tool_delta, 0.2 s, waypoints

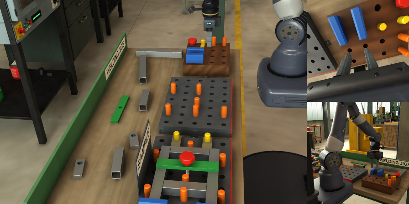R 199 704 1555, 0 100 0, 18 0 98, 35. Base. Camera 842, -3 54 84, 100 6 0

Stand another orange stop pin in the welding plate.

R488604500499500500500 B500500500
